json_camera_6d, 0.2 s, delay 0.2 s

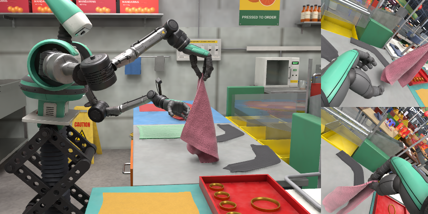R 163 -114 1276, 17 97 17, 98 -18 5, 0, tips 14 40 125, 22 49 125, 7 51 126, -12 47 122, -28 49 110. L 86 32 1499, 7 49 -87, -100 1 -7, 54, tips 15 -12 124, 21 -82 125, 4 -82 125, -12 -82 122, -27 -85 109. Base. Camera 1240, 0 -99 -17
{"right": {"position": [0.163, -0.114, 1.276], "rotation": [-0.075, -0.160, 0.984, 0.983, -0.176, 0.046], "gripper": 0.000, "thumb": [0.014, 0.040, 0.125], "index": [0.022, 0.049, 0.125], "middle": [0.007, 0.051, 0.126], "ring": [-0.012, 0.047, 0.122], "little": [-0.028, 0.049, 0.110]}, "left": {"position": [0.086, 0.032, 1.499], "rotation": [0.029, -0.873, -0.486, -0.997, 0.009, -0.075], "gripper": 0.054, "thumb": [0.015, -0.012, 0.124], "index": [0.021, -0.082, 0.125], "middle": [0.004, -0.082, 0.125], "ring": [-0.012, -0.082, 0.122], "little": [-0.027, -0.085, 0.109]}, "base": [0.000, 0.000, 0.000]}

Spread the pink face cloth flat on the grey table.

{"right": {"position": [0.163, -0.114, 1.276], "rotation": [-0.074, -0.160, 0.984, 0.983, -0.175, 0.045], "gripper": 0.000, "thumb": [0.020, 0.080, 0.102], "index": [0.018, 0.026, 0.113], "middle": [0.005, 0.038, 0.119], "ring": [-0.012, 0.047, 0.122], "little": [-0.028, 0.050, 0.110]}, "left": {"position": [0.086, 0.032, 1.499], "rotation": [0.029, -0.873, -0.486, -0.997, 0.009, -0.075], "gripper": 0.055, "thumb": [0.015, -0.012, 0.124], "index": [0.021, -0.082, 0.126], "middle": [0.004, -0.082, 0.125], "ring": [-0.012, -0.083, 0.122], "little": [-0.027, -0.085, 0.109]}, "base": [0.000, 0.000, 0.000]}
